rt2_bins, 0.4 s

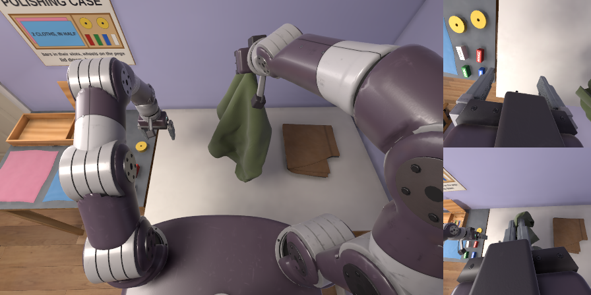R 491 -66 1369, 75 13 -64, 18 -98 1, 8. L 503 249 1022, 0 0 -100, 0 -100 0, 94. Base. Head 0 58. Camera 11 1 1720, 53 0 -85, 0 -100 0

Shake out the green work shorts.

0 128 128 128 128 128 128 234 128 128 128 128 128 128 0 128 128 128 128 128
